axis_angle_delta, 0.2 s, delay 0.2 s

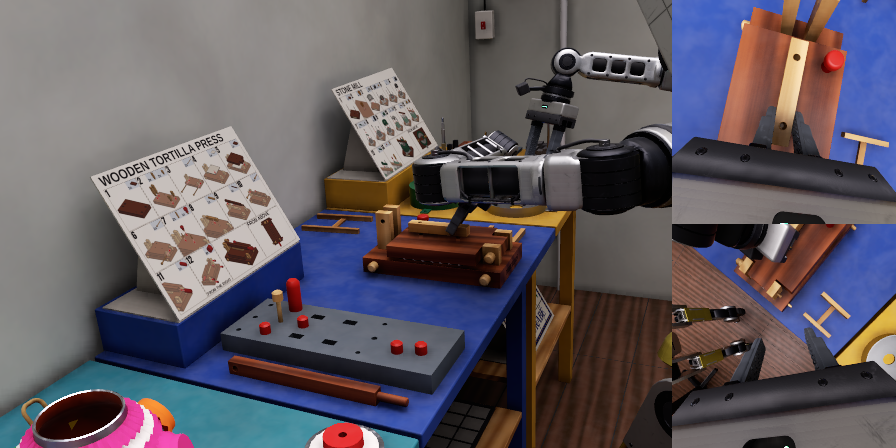R 520 -43 233, 0 34 -94, 100 0 0, 56. L 555 165 102, 40 31 -86, 61 -79 0, 23. Base. Camera -711 977 643, 87 -36 -33, -41 -91 -9

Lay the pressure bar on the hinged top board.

right position: 0.0 0.0 0.0
left position: 0.0 0.0 -0.8; rotation: 0.43 -0.90 -0.01 0.1; gripper: 0.0
base: 0.0 0.0 0.0
